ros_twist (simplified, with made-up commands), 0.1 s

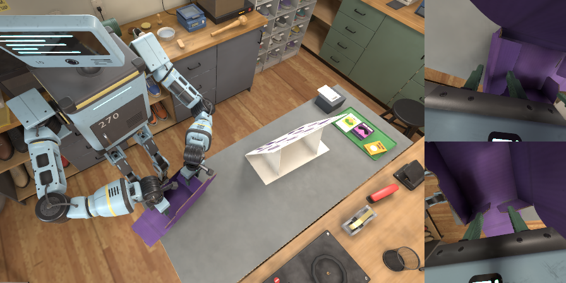R 477 -111 75, 5 0 -100, 100 0 5, 54. L 463 79 54, 2 -13 -99, 8 -99 13, 52. Base. Camera 854 -182 1114, -38 38 -84, 70 71 1

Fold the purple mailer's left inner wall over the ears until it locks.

right_twist: {linear: {x: 0.000, y: 0.000, z: 0.000}, angular: {x: 0.00, y: 0.00, z: 0.00}}
right_gripper: {position: 0.055}
left_twist: {linear: {x: 0.000, y: 0.000, z: 0.000}, angular: {x: 0.00, y: 0.00, z: 0.00}}
left_gripper: {position: 0.051}
cmd_vel: {linear: {x: 0.000, y: 0.000}, angular: {z: 0.00}}
